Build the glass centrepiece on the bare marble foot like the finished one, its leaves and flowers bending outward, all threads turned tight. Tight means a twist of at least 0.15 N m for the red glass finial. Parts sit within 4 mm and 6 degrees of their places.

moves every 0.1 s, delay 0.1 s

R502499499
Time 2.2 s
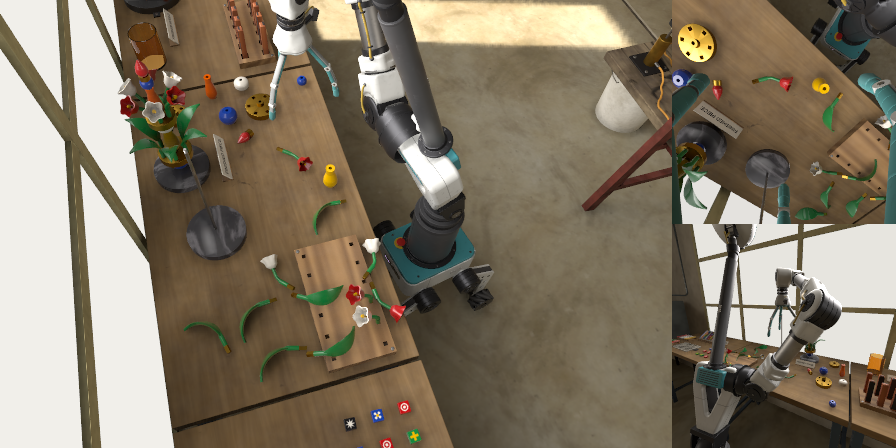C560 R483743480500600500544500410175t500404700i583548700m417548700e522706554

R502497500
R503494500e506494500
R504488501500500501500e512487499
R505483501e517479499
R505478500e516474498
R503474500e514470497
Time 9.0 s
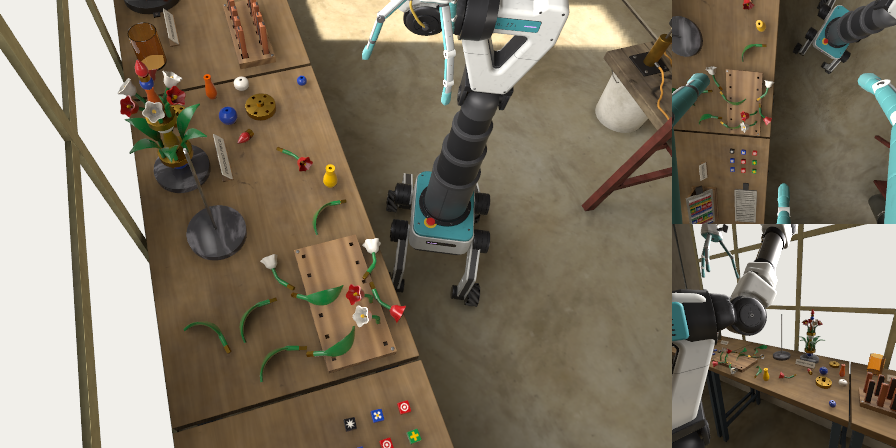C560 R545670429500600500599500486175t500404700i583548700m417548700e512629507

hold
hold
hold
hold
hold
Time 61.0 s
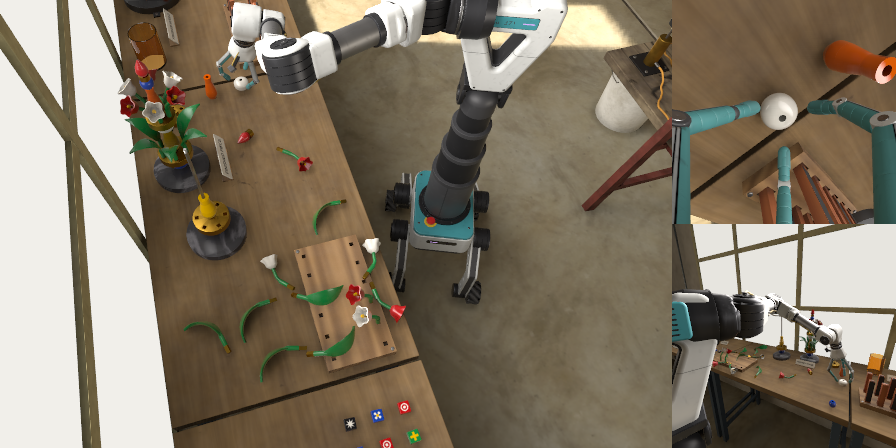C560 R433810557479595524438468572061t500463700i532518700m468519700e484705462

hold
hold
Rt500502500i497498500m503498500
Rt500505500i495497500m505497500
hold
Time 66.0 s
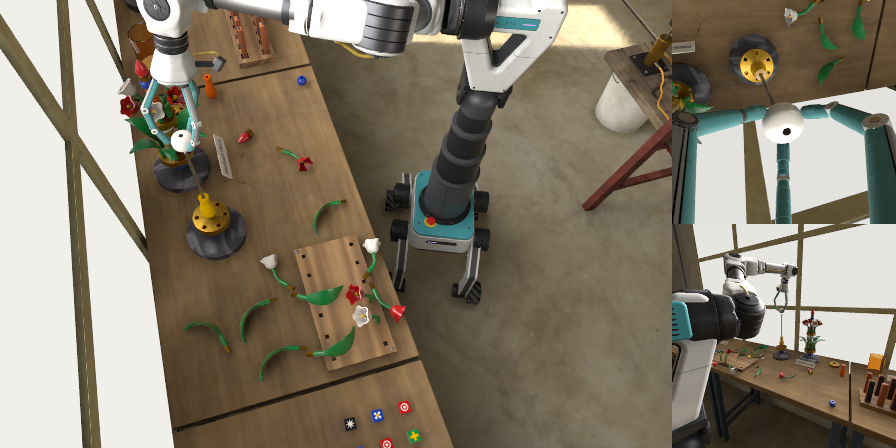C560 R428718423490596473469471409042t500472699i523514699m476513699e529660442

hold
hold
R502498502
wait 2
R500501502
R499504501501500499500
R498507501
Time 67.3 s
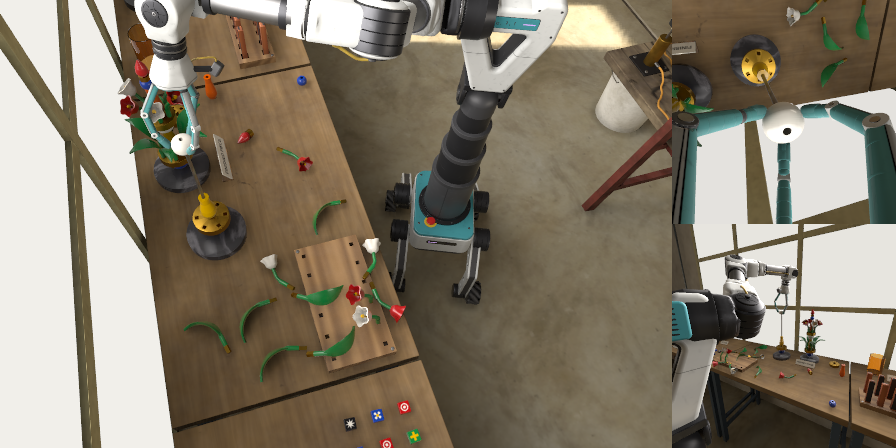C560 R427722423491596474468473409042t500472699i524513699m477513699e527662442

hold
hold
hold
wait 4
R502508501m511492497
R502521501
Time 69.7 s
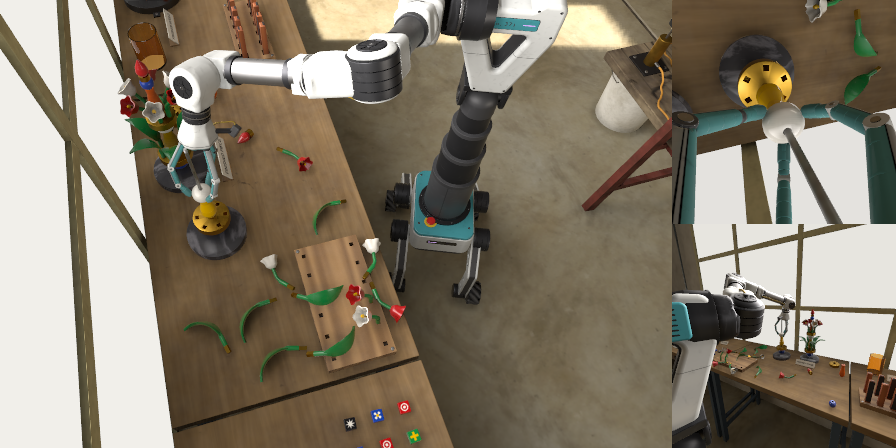C560 R427768423489595469469467411043t500472699i524514699m476514699e526680434

Rt500498500i501501500m498501500
Rt500498500i502501500m498501500
Rt500495500i505503500m495503500
Rt500492500i508505500m492504500
Rm493504500
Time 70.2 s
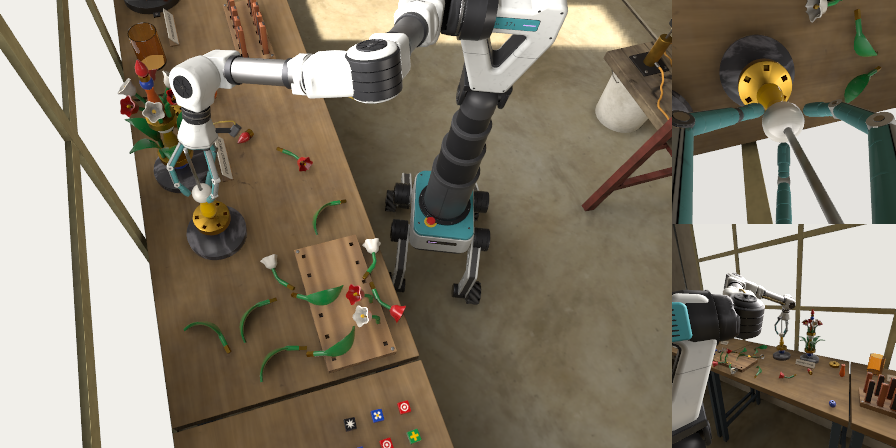C560 R427768424489595469469467411053t500467699i529516699m472516699e526680434

hold
hold
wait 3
R502488502
R503478506
R507470517
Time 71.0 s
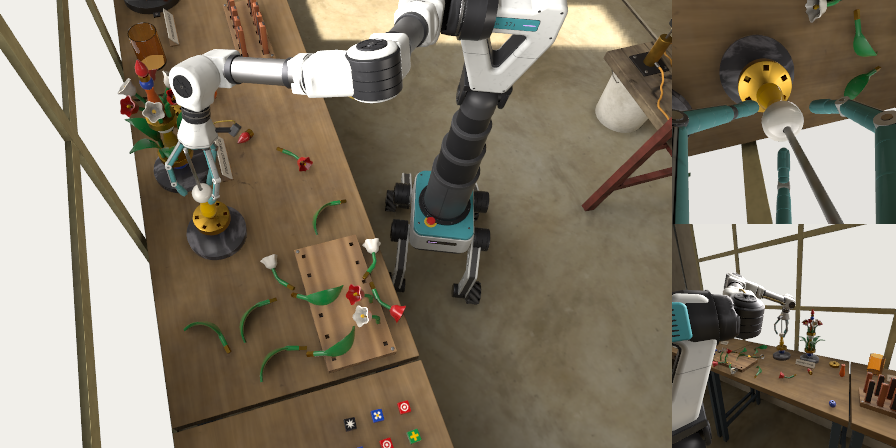C560 R427767424489595469469467411065t500461699i534520699m466519699e526680434

R512469531t500496500i503502500m497502500
R514466546501498500500t500491500i508504500m492505500
R514462556502496500500t500488500i510506500m490506500
R510457562503494500500
R506456565504493500500
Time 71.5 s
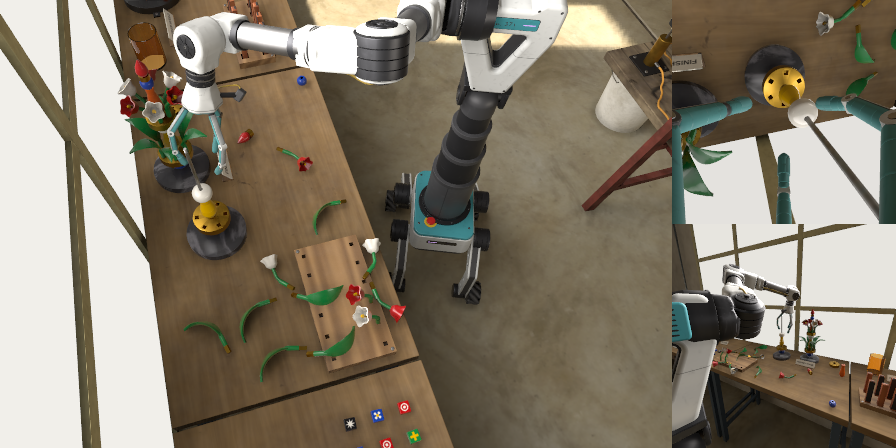C560 R431753439489595470472468410084t500451699i542524699m458524699e529671436

R500457567505492500500
R495460569506491499500e472476529
R491464570506490499500
R487469572506490500500
R484476573506489500500
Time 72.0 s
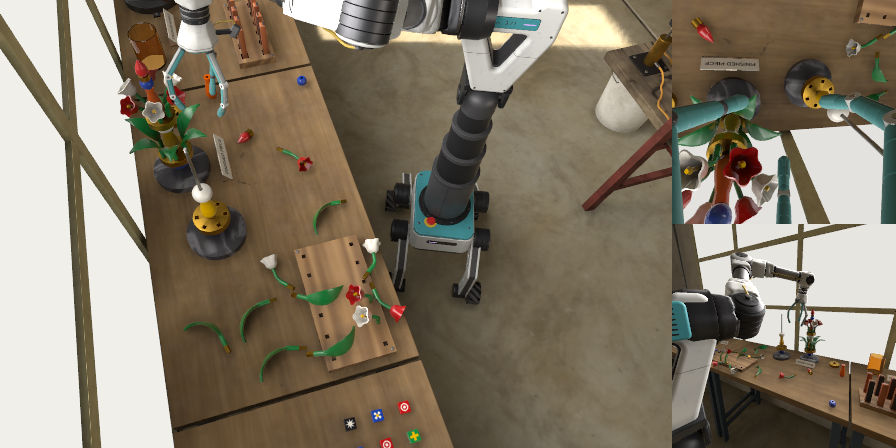C560 R431737465493597475482474405089t500449699i544526699m456525699e522659447

R480483573506488500500
R475494572506487500500
R471506571506487500500
R467520566506486500500
R465531559506486501500
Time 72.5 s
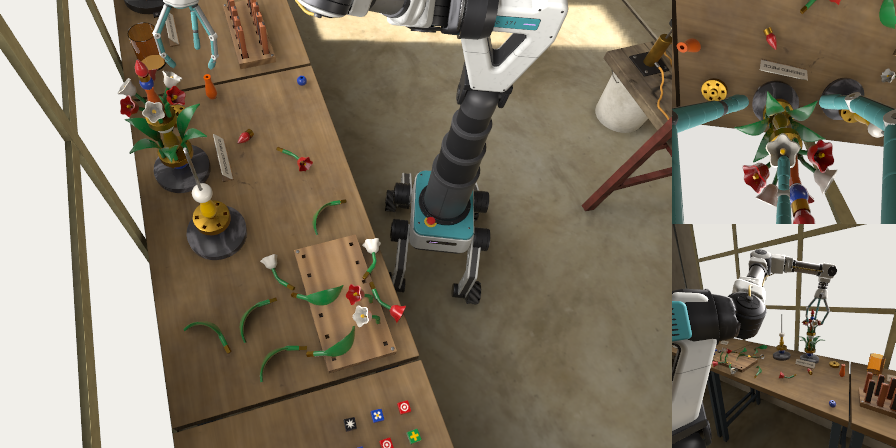C560 R420733499497598483501483402089t500449699i544526699m456525699e505656463

R464543550506486501500
R464551542506487501500
R466558533505488501500e460535535
R467563526505489501500e463537534
R469567520504489501500
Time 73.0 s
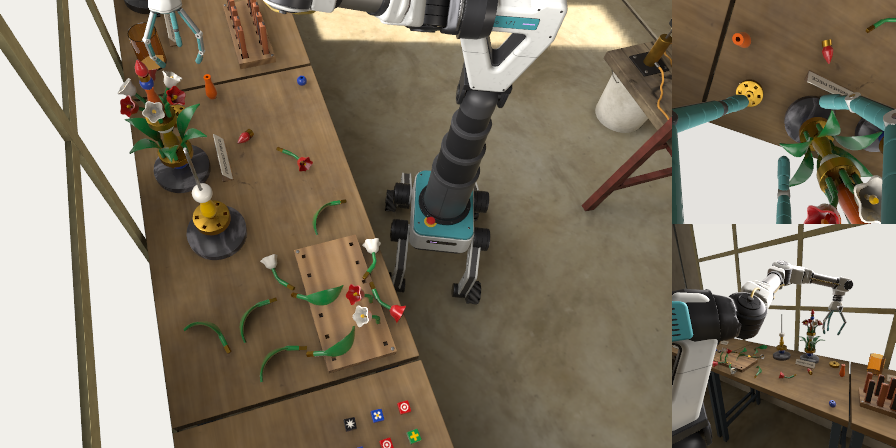C560 R406751518500599490519490402089t500449699i544526699m456525699e486666479

R470569515504490501500
R473571511504490501500
R475571508504491502500
R478569505503491502500
R482564503503492502500
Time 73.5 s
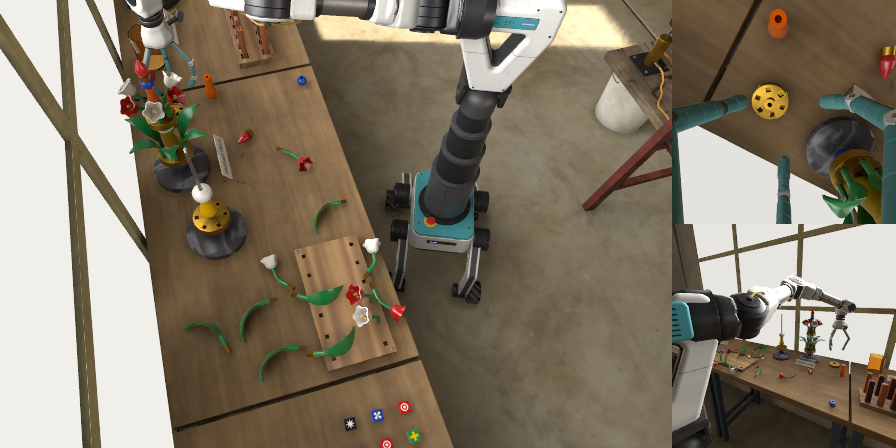C560 R392781524501600496534496406089t500449699i544526699m456525699e474683490

R486554501502493501500
R491543499502494501500
R496525499
R500511500
R502501500
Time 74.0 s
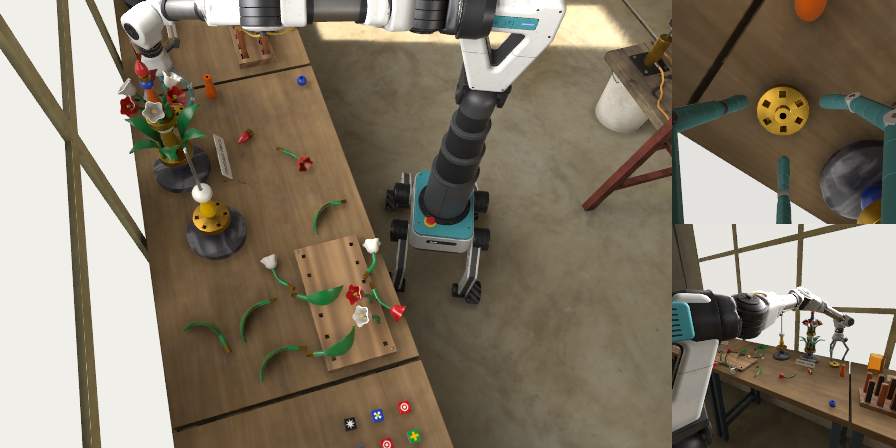C560 R385805525500600500544500410089t500449699i544526699m456525699e469696498

hold
hold
R502511499
R502524499500499500500
R502531500
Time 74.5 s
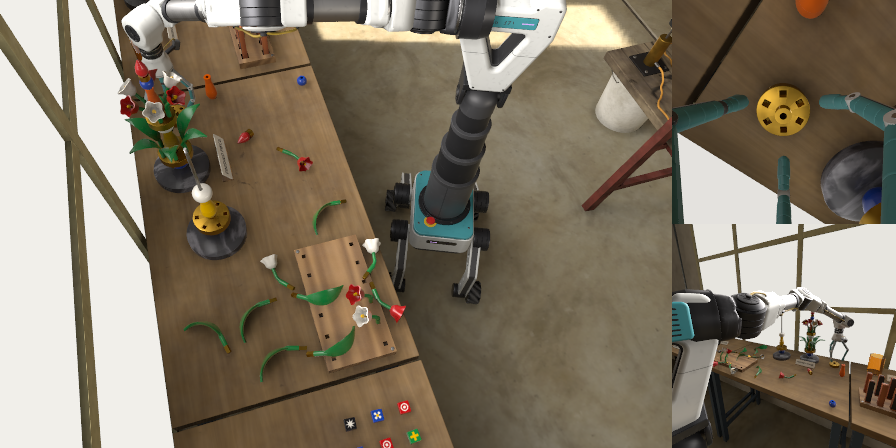C560 R385805525500600500544500410089t500449699i544526699m456525699e469697498

R502529501
R502517500500500501500
hold
hold
R504499500t500503500i498498500m503499500
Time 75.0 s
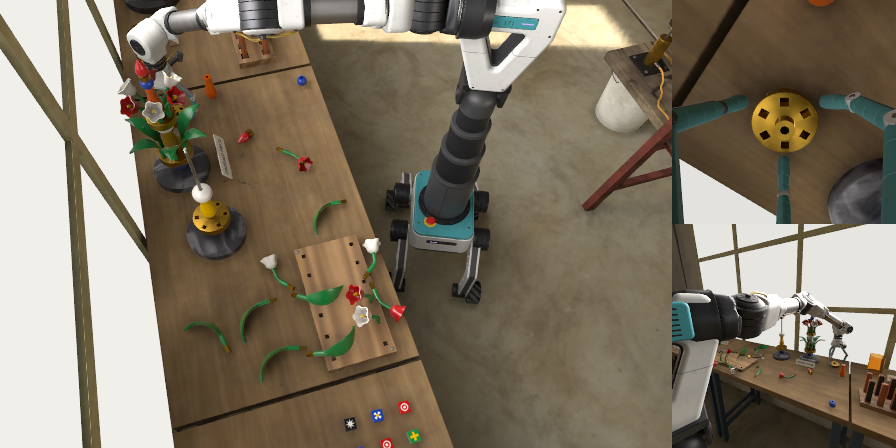C560 R385816525500600500544500410089t500449699i544526699m456525699e468703502

Rt500505500i496497500m505498500
Rt500505500
Rt500505500i495498500m504497500
Rt500505500i496498500m504497500
Rt500505500i496498500m504497500
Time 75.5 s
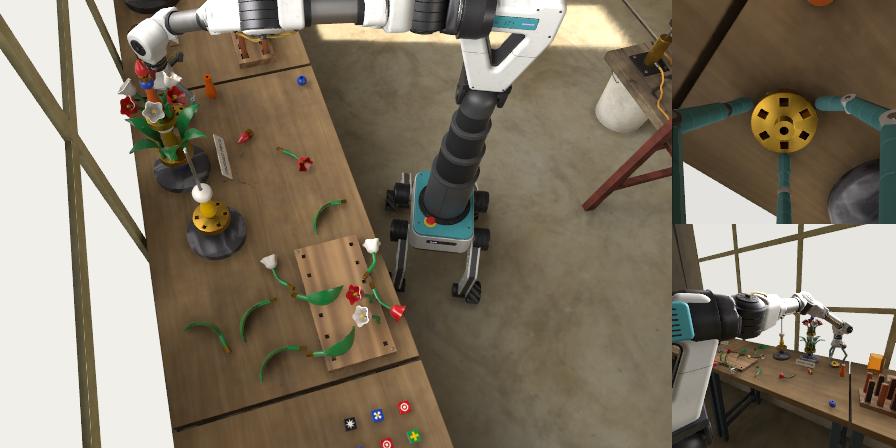C560 R385816525499600500544501410077t500455699i539523699m461523699e468702502

Rt500505500i496497500m504498500
Rt500500501i496498500m504498500
Rt500503500
Rt500509498i488493498m512493498
Rt500517497i481489496m519489496
Rt500518496i478487495m521487495
Rt500517497
hold
Rm521488495
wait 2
R504484500
R506470501
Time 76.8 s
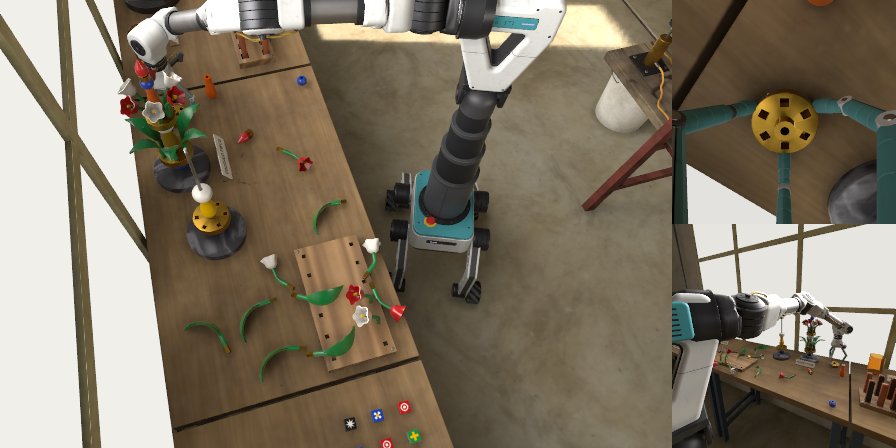C560 R385816525500600500544500410068t500460699i536521699m465520699e468703502

R510451500500501500500
R516437501500502500500
R519428501500502500500
R521423500500502500500
R522422498500502500500
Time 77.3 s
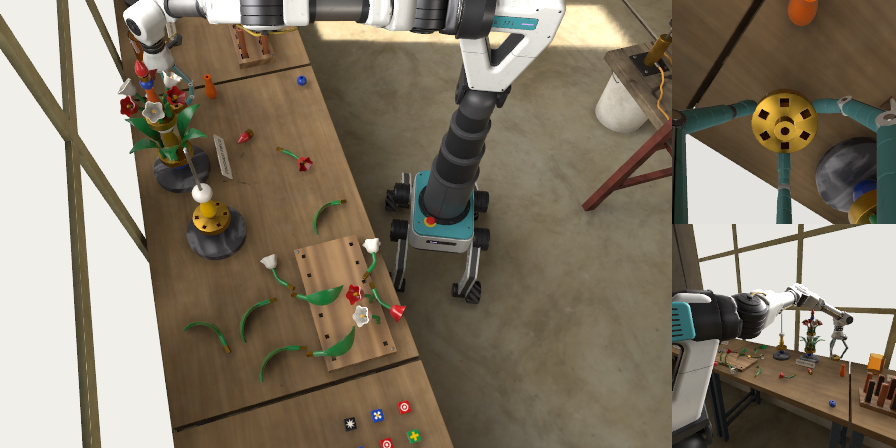C560 R388801525499600500543500410068t500460699i536521699m465520699e471690493

R523422496500502499500
R523423494500502499500
R524424492500502499500e518470487
R524425489500503500500e519471487
R524425485500503500500e521472488
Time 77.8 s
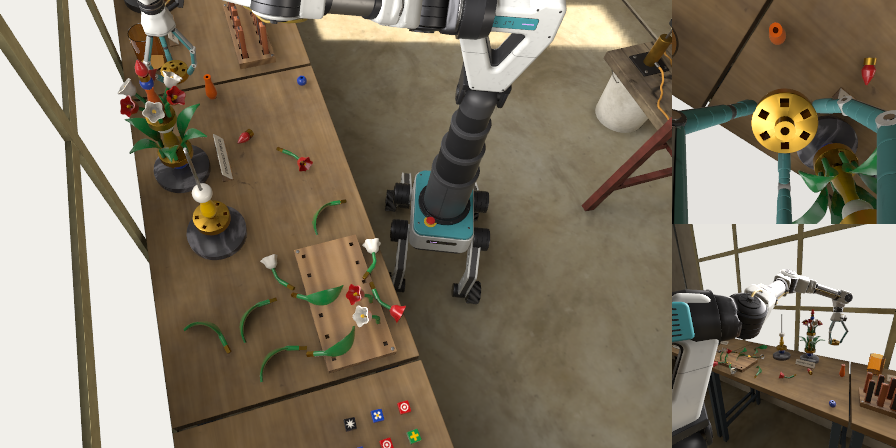C560 R396768523499600500540500408068t500460699i536521699m465520699e481673482

R525426482500503500500e521475487
R525427478e521477488
R525429474500503499500e521479488
R525431469500503499500e521481489
R525434464500503499500
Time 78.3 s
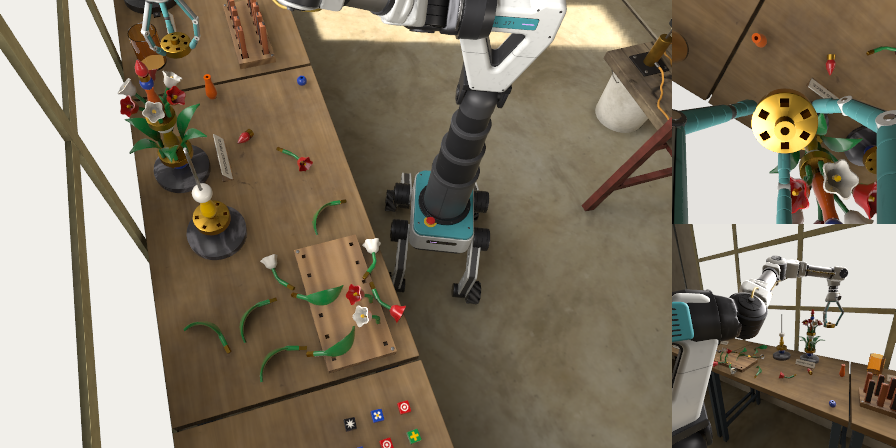C560 R407735514499600500536500407068t500460699i536521699m465520699e493660474

R525437460500503500500
R525442454500503500500
R524447448500504500500
R523454441
R521462436499504500500e516497487
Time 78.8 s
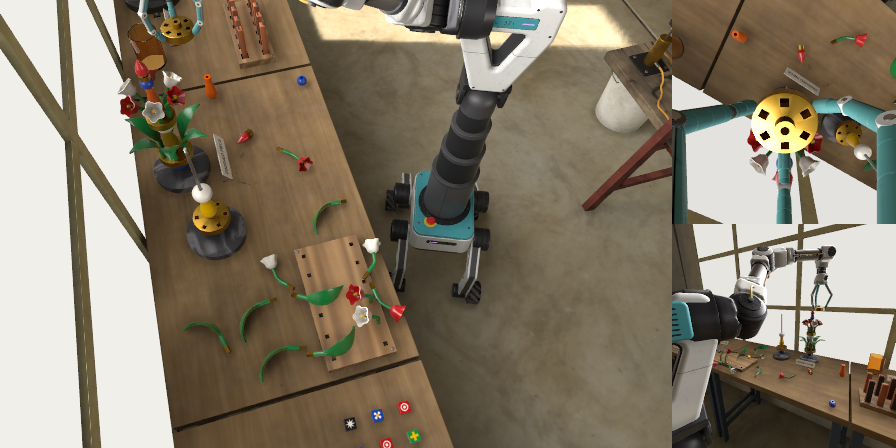C560 R417709496499600500531501405068t500460699i536521699m465520699e505653466

R519472432499504500500e517494491
R517480429499504500500e514497491
R516490427499503500500e509505487
R513499426500503500500e505508487
R511510425500503500500i479486495e501510488
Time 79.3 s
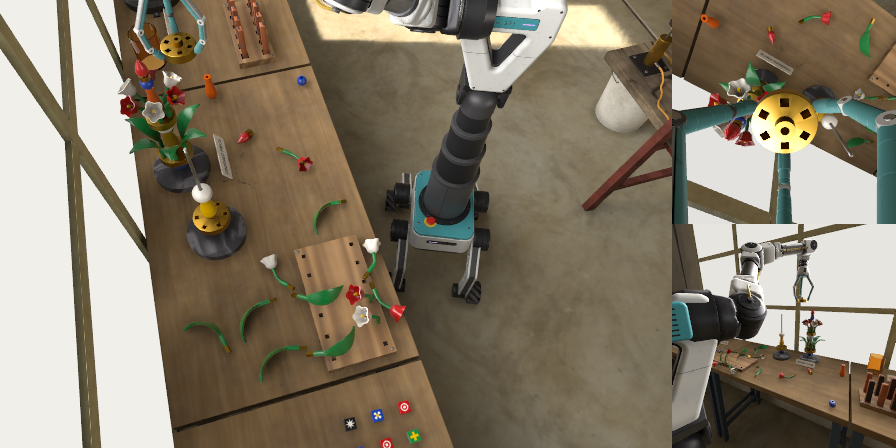C560 R424698467499600500526501403068t500460699i536521699m465520699e515651459

R509517427499503500500e498515487
R507525432499503500500e494522485
R505531437499503500500
R503534447499503500500
R502534460
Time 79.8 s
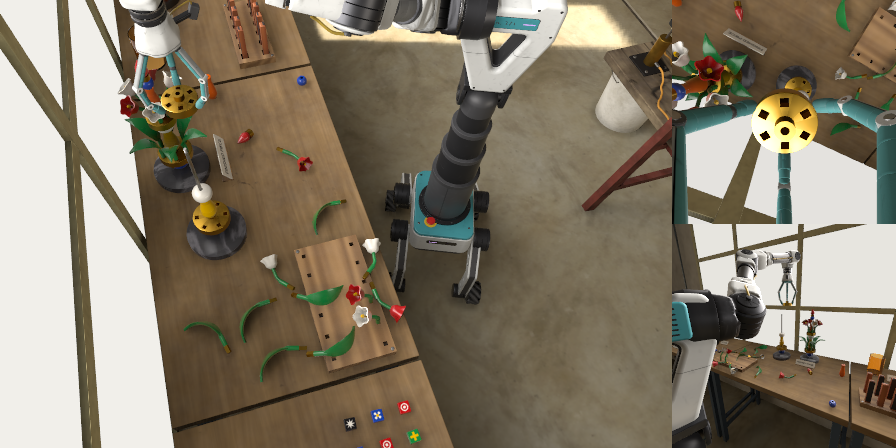C560 R427706435499600501522501402068t500460699i536521699m465520699e517657451

R502528475
R503522487499501500500
R503512495
hold
hold
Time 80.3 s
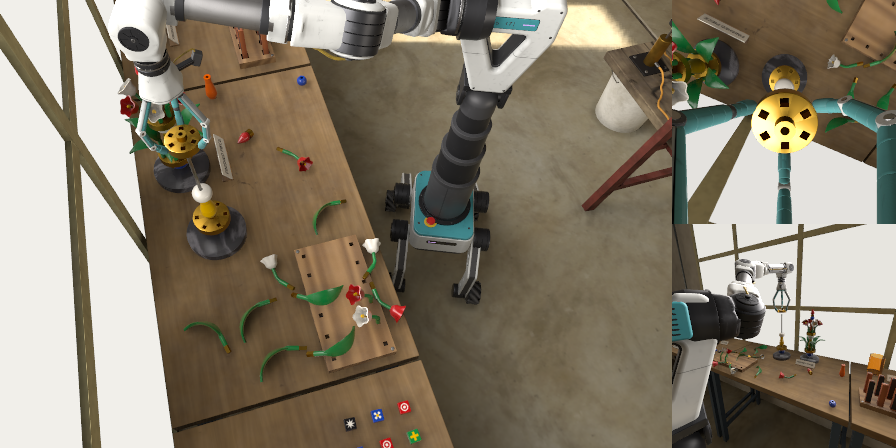C560 R427719423500600500519500402068t500460699i536521699m466520699e517665446

R502498502
hold
hold
R501501502
R500504502
R500506502
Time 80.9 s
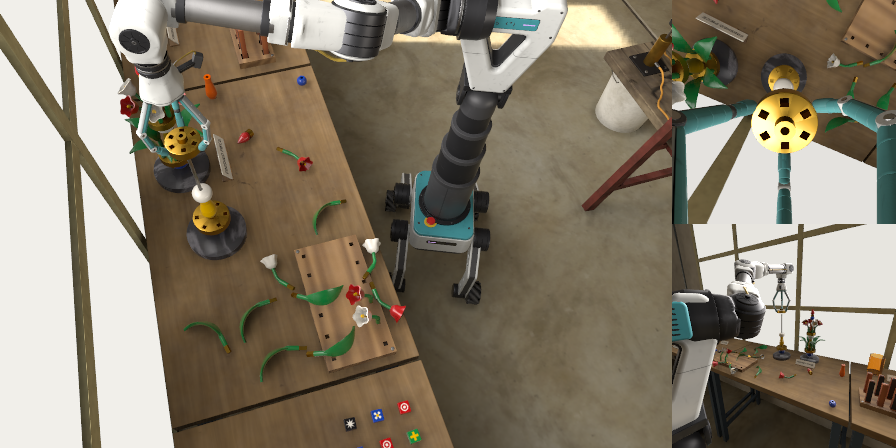C560 R427719423499600500519500402068t500460699i536521699m466520699e518665445

R500507502
R501507502
R502506502
hold
hold
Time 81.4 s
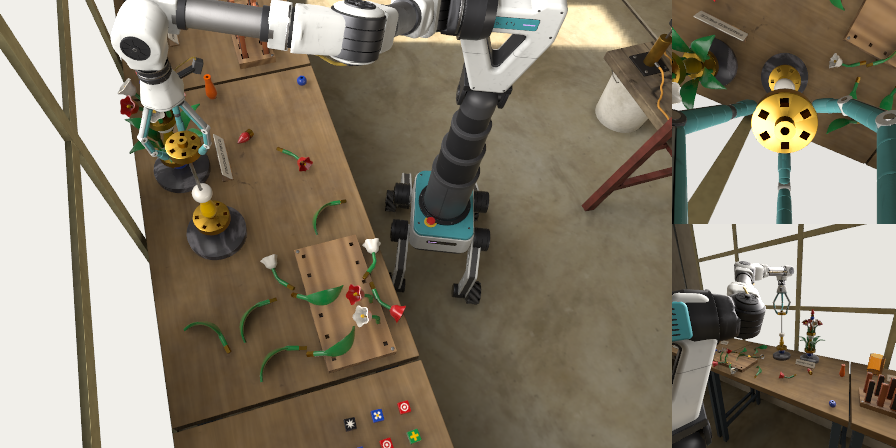C560 R427723423500600500519500402068t500460699i536521699m466520699e518667444

R502498502
R502498502
hold
R502500501
R502510501
R502522501
R502538501
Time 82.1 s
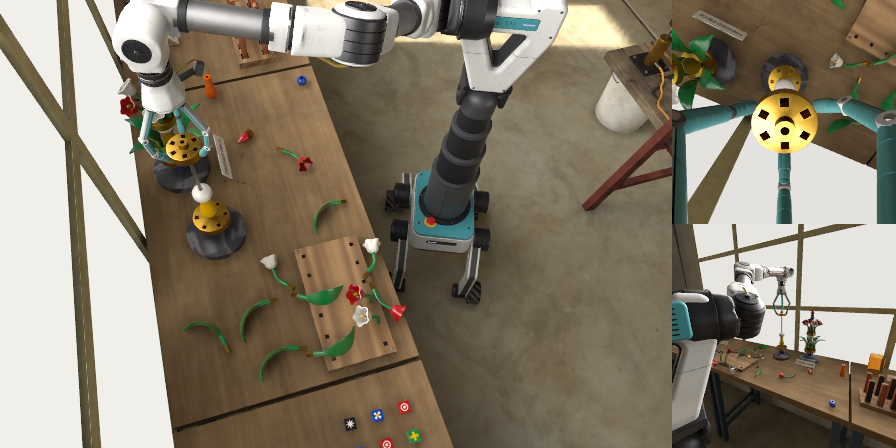C560 R427726423499600500519500402068t500460699i536521699m466520699e518667444

R502550501
R502558501e500526488
R502560502e498527489
R502555502e497526491
R502546502t500515498m520486495e495522494
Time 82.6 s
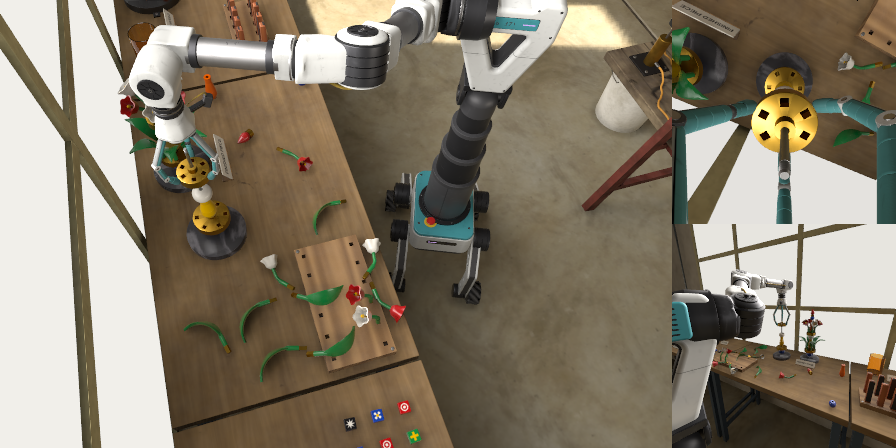C560 R427749423500600500519500402068t500460699i536521699m466520699e520675438

R502532502e495519496
R502520501e494513499
R502509502
R502503501t500512498i484490497m516491497
Rt500504499i495497499m505497499
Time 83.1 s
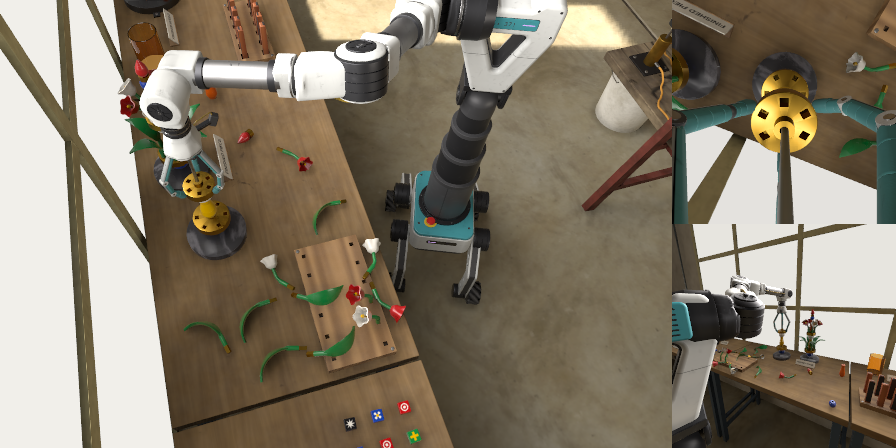C560 R427761423499600500519500402068t500459699i536521699m465519699e521682436

Rt500499500i501500500m499500500
Rt500499500i501501500m499501500
Rt500498500i502501500m498501500
Rt500498500i502501500m498501500
Rt500494500i505503500m495503500
Rt500490500i508505500m491505500
Ri507504500
hold
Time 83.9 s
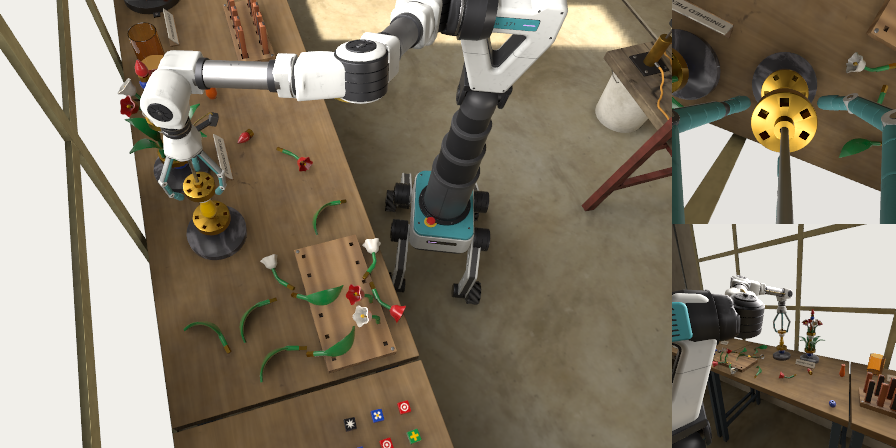C560 R427761423499600500519500402088t500449699i544526699m457524699e520682436

hold
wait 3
R502488503t500500501
R501478507
R499471518
R497470530499501500500t500503500i497498500m503499500
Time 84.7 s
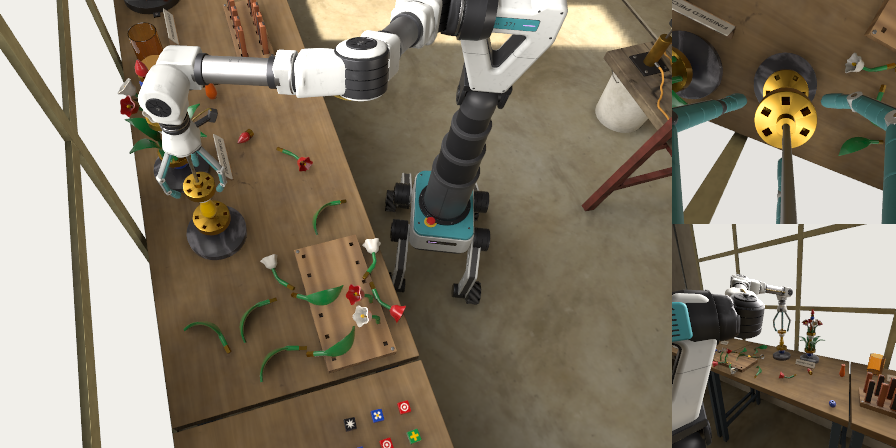C560 R427757424499600500519500402093t500447700i546527699m454526699e521680436

R500468545497507501500t500508500i493495501m508496501
R506465555495514501500t500512500i489494501m511494501
R514464564493522501500t500512500i490494500m510494500
R520466568493527501500t500512500i489494500m511494500
R522473572493530501500t500502499i497498499m503498499
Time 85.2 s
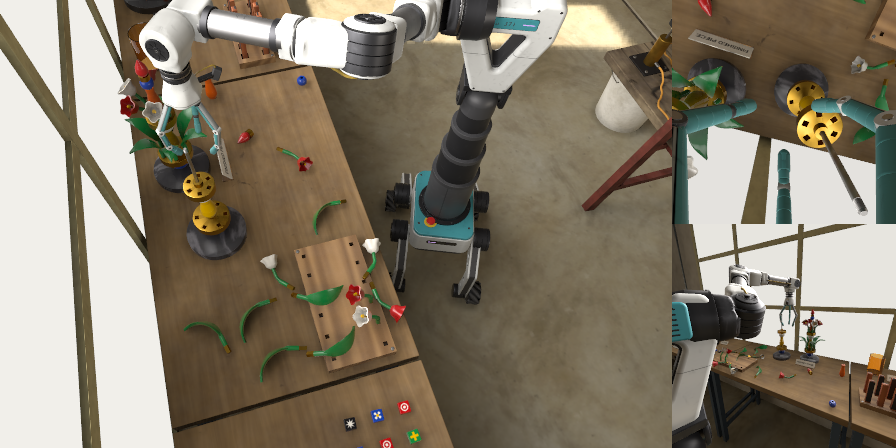C560 R428743444498600494502494400067t500460700i535520700m465520700e523670439

R520480573493531502500t500508498i490494498m510494498e504480510
R516490576493531502500t500504500i497498500m503498500
R511498577494532502500t500505500i494497500m505497500
R506507578495532501500t500510499i488493498m512493498
R500514576495532501500t500500501i501500500m499501500
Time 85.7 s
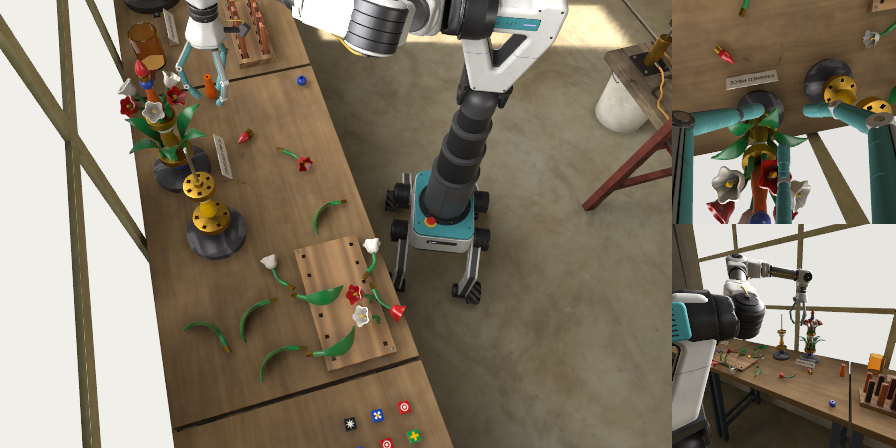C560 R434738475490598485458482411048t500468699i526515699m474515699e526661444

R495521573496531502500t500498501
R491526572496530502500e460508521
R487531569497529502500e457511523
R484534566498528502500e455514526
R482538563499527502500
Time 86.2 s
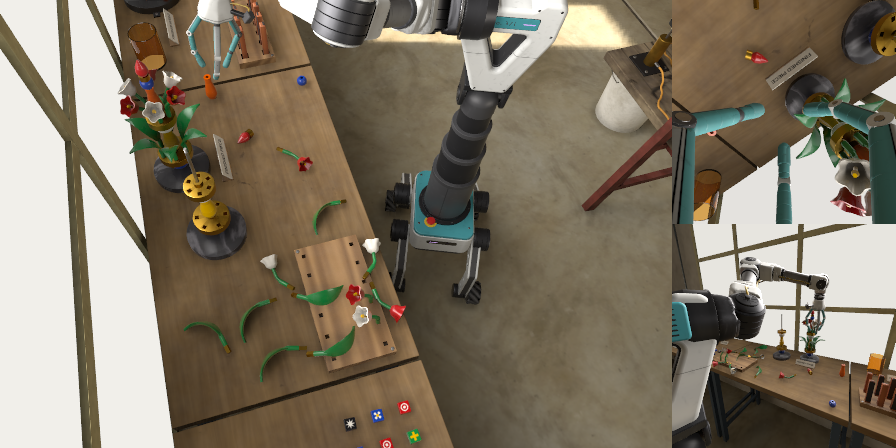C560 R430748506481597485424476439050t500468700i527515699m472516699e512663451

R480542559499527502500
R478545556499526502500
R477547554499525502500
R478550551500524502500
R480552548500524502500
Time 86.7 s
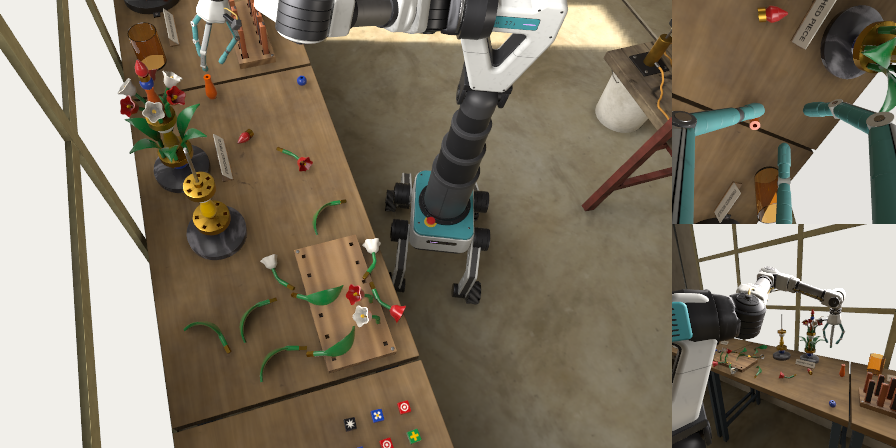C560 R420767531475596492408473473051t500468700i528515699m472516699e493671463

R482552541500522502500
R484550534500520502500
R488544524501517502500
R492536515501514502500
R496521508
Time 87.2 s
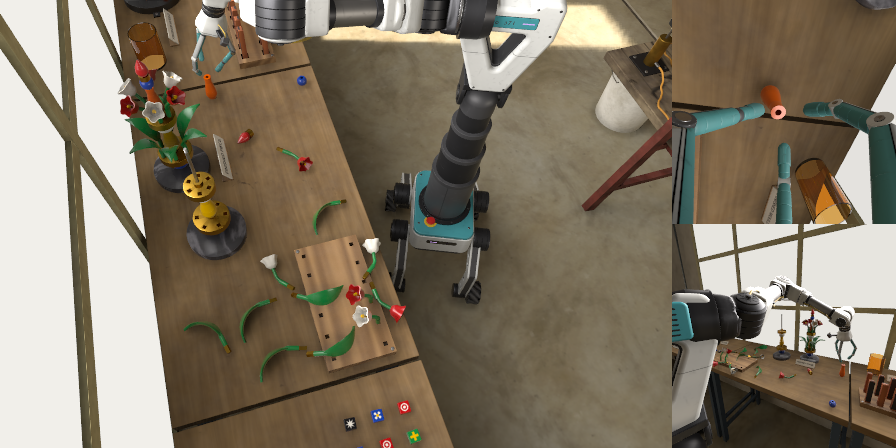C560 R412789546472596500404472502051t500468700i528515699m472516699e481682474

R500509504500504501500
hold
hold
hold
hold
hold
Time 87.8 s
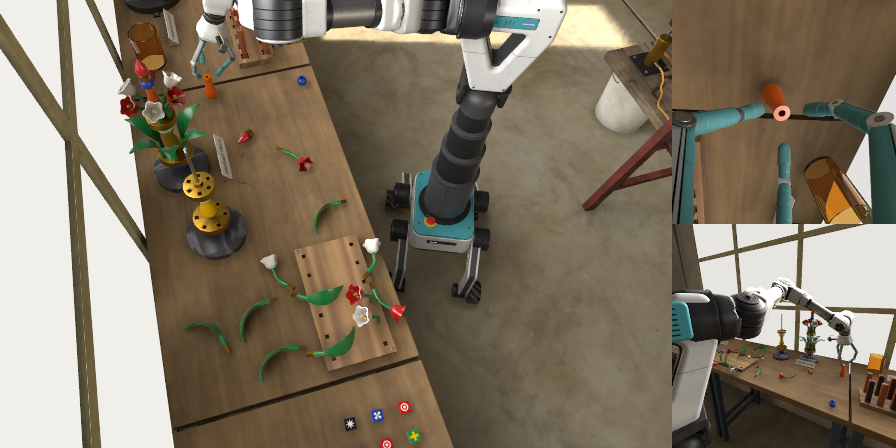C560 R411793548471596502405471507051t500468700i528515699m472516699e480684476

R501499500
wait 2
R500510500
R499521500
R499532500
R499534501
R501535501
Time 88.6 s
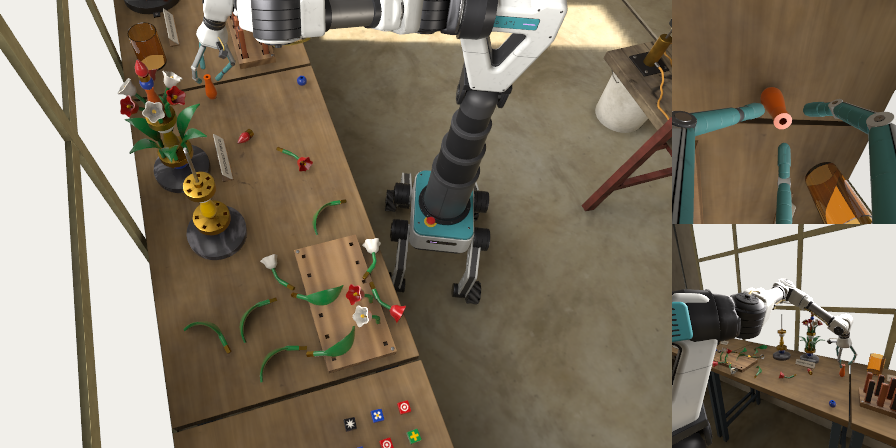C560 R410799547471596502405471506051t500468700i528515699m472516699e478686477

R501533500
R501529501
R501523501
R502513501
hold
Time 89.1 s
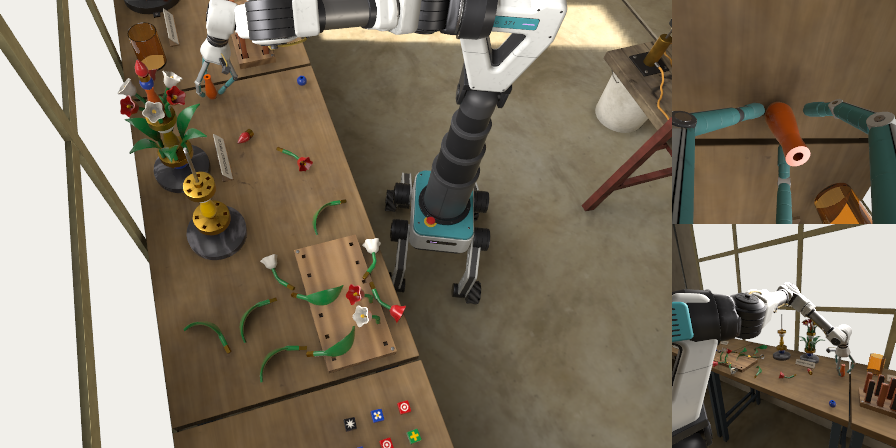C560 R410813547471596502405471507051t500468700i528515699m472516699e475691482

R502500500
Rt500503500i498499501m501499501
Rt500505500i496498501m503498501
R501499501t500505500i496498500m504498500
Rt500505500i495497500m505497500
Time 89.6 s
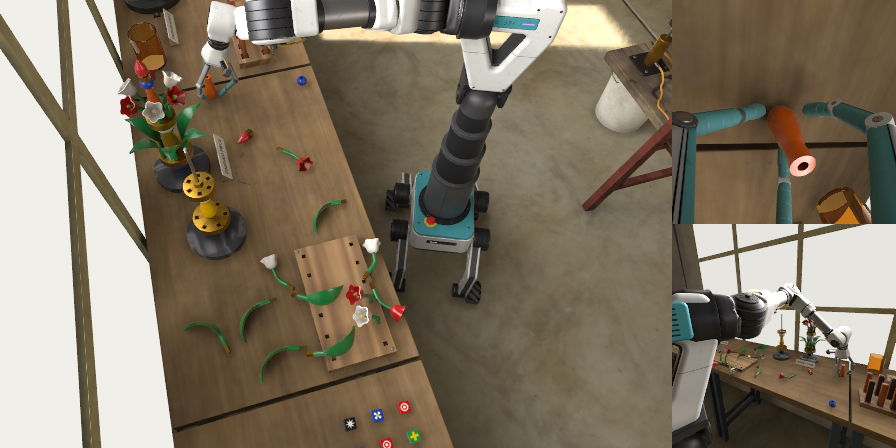C560 R410814547471596502405471507047t500471700i526515700m473515700e475692482

Rt500505500i495497500m505497500
Rt500505500i495498500
Rt500499500i495497500m505497500
Rt500498500i495497500m505497500
Ri495497500m505497500
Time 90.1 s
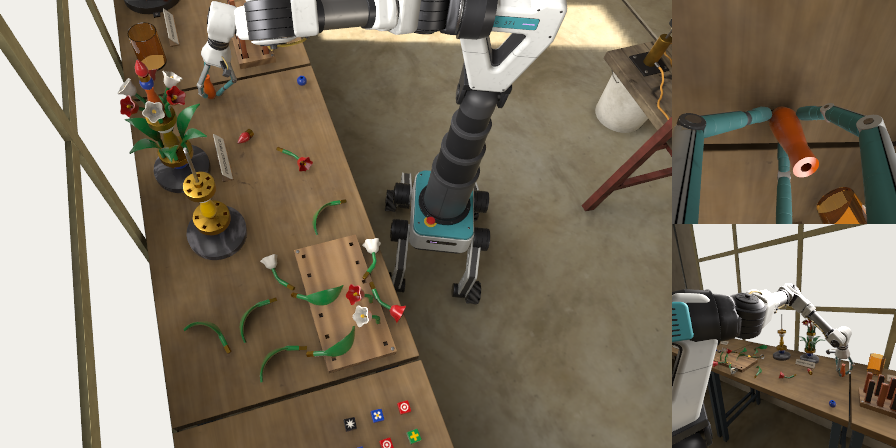C560 R410815547471596502405471507033t500476700i519511700m480511700e475692482

Rt500506499i495497498m505497498
Rt500511497i490495496m510495496
Rt500514496i485493494m514493494
Rt500511497m515492495
hold
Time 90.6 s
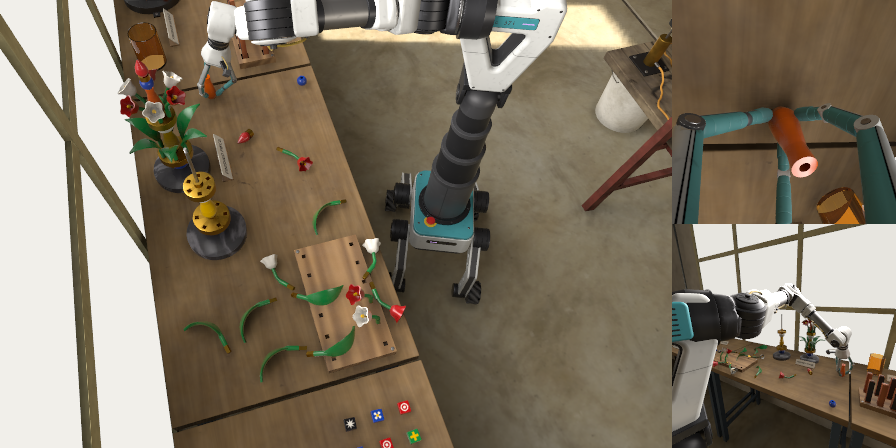C560 R410815547471596502405471507028t500479699i517509699m481510699e475692482

hold
R502485499501499500500
R504469497501497499500
R507451489501493499500
R511439481500489498500
R514433472500487498500
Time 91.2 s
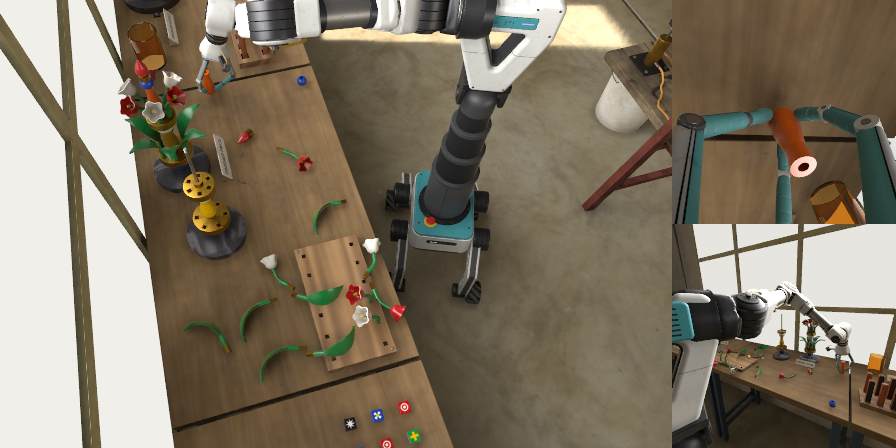C560 R411807546471596502404471503028t500479699i517509699m481510699e477688479

R516431466500486498500
R517432461501486498500i485494495m515493495
R517433457500485498500
R517435454500485497500
R516437452500485498500
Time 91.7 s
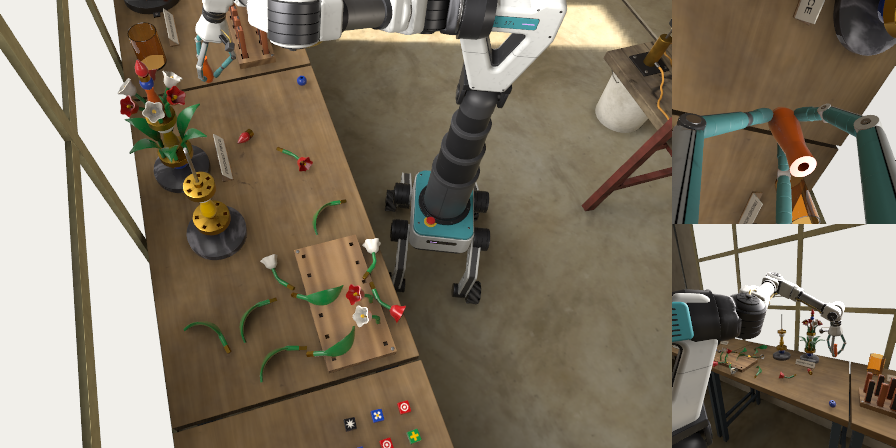C560 R417779531474597497405474484028t500480699i517509699m481511699e490676464

R516440450500485498500
R515441448500484498500i485495495m514493495
R514443445499484498500
R513445444499484498500
R512447441499484499500
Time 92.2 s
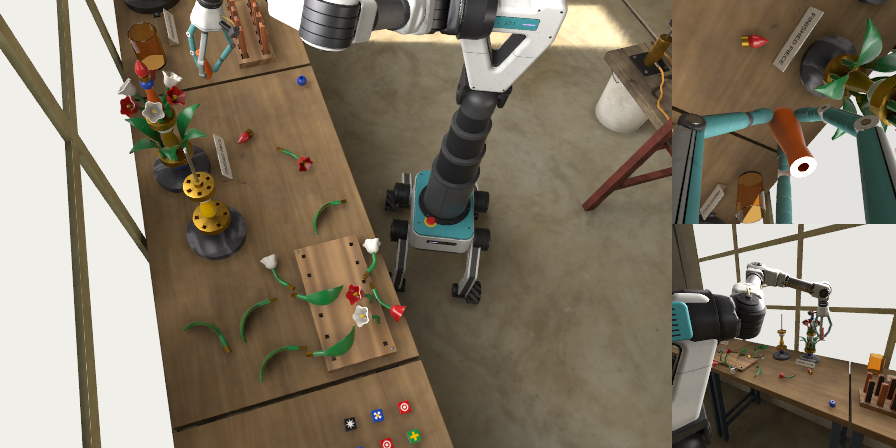C560 R423754508478597492410477462028t500480699i517510699m481511699e507666452

R511449440499483499500
R510451438499482499500
R510454436499482499500
R508457434499482500500e522488496
R507459432498482500500e519489498
